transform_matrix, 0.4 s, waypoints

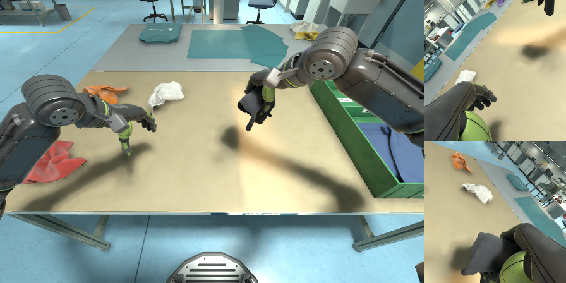R 500 -124 1009, 6 4 -100, 86 51 7, 24, tips 15 27 124, 21 66 125, 4 66 125, -13 67 121, -28 69 109. L 422 198 959, -1 0 -100, -91 41 1, 80, tips 15 1 124, 20 -94 125, 4 -94 125, -13 -95 122, -27 -95 107. Base. Head 0 50. Camera 99 0 1334, 64 0 -77, 0 -100 0
right matrix: -0.508 0.859 0.060 0.500 0.862 0.506 0.040 -0.124 0.004 0.072 -0.997 1.009; gripper: 0.024; thumb: 0.015 0.027 0.124; index: 0.021 0.066 0.125; middle: 0.004 0.066 0.125; ring: -0.013 0.067 0.121; little: -0.028 0.069 0.109
left matrix: -0.412 -0.911 -0.006 0.422 -0.911 0.412 0.004 0.198 -0.002 0.007 -1.000 0.959; gripper: 0.080; thumb: 0.015 0.001 0.124; index: 0.020 -0.094 0.125; middle: 0.004 -0.094 0.125; ring: -0.013 -0.095 0.122; little: -0.027 -0.095 0.107
base: 0.000 0.000 0.000
head: 0.001 0.872

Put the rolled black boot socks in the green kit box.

right matrix: -0.507 0.860 0.060 0.501 0.862 0.506 0.040 -0.124 0.004 0.072 -0.997 1.009; gripper: 0.023; thumb: 0.015 0.028 0.124
left matrix: -0.412 -0.911 -0.006 0.422 -0.911 0.412 0.004 0.199 -0.001 0.007 -1.000 0.958; thumb: 0.015 0.000 0.124; little: -0.027 -0.096 0.107
base: 0.000 -0.003 0.000
